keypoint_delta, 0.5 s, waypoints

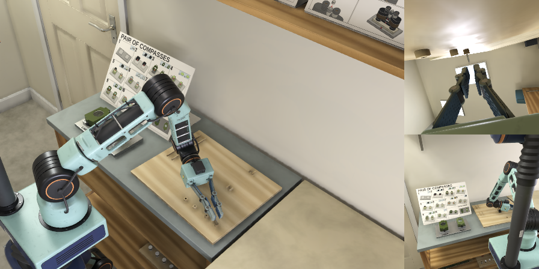R 64 1083 886, 39 24 -89, 92 0 40, 13. Base. Camera 1147, 1 65 76, 100 -2 0

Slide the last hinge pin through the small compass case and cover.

R500512500501500501501500501 B500500500
